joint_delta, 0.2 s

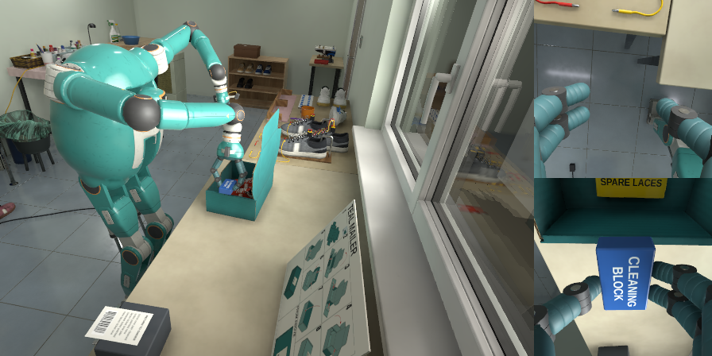R joints 89 39 -81 83 81 -93 58, 504 -146 902, 2 -28 -96, 100 8 0, 38, tips 0 -26 146, 12 31 146, -12 28 147. L joints 94 111 -110 139 -106 56 -31, 299 390 915, 20 3 -98, 14 -99 0, 58, tips 0 38 145, 12 -37 146, -12 -38 146. Torso joints 485. Base. Camera 842 -1039 1476, -19 85 -49, 96 26 6

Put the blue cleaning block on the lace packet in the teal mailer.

R504415505417501490546485t500506499i500498499m500493498 L501501501501500500500499t500500500i500500500m500500500 B500500500
